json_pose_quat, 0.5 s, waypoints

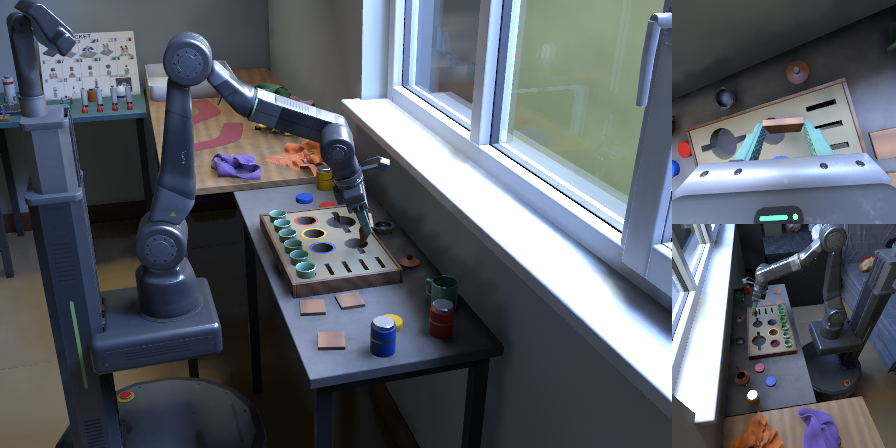R 536 -96 859, 36 13 -92, -21 -95 -21, 55. Base. Camera 4 -1598 1584, 26 87 -42, 96 -29 0
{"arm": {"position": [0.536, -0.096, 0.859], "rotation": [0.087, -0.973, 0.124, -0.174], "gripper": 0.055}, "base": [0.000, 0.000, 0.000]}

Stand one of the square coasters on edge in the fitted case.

{"arm": {"position": [0.549, -0.161, 0.842], "rotation": [0.043, -0.964, 0.028, -0.261], "gripper": 0.045}}
